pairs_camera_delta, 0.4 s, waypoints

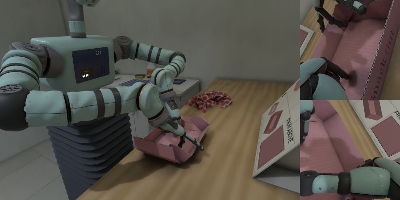R 72 154 558, -6 90 42, 100 8 -4, 81, tips 82 -19 67, 18 56 105, 4 129 85. L 88 112 709, -2 85 53, -53 -46 72, 71, tips -1 24 92, 11 -82 105, 5 -37 63. Base. Camera 376, -8 -94 -34

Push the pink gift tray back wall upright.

R: position x=-20 y=+0 z=+14 rotation rx=-1.6 ry=+1.0 rz=-2.1 thumb thumb_x=+0 thumb_y=+0 thumb_z=+0 index index_x=+0 index_y=+0 index_z=+0 middle middle_x=+0 middle_y=-1 middle_z=+1 | L: position x=-1 y=+6 z=+5 rotation rx=+1.3 ry=-0.2 rz=+0.9 grip=-15 thumb thumb_x=-2 thumb_y=-5 thumb_z=+3 index index_x=+2 index_y=+11 index_z=+2 middle middle_x=+0 middle_y=+0 middle_z=+0 | base forward=+0 left=+0 turn_left=+0.0
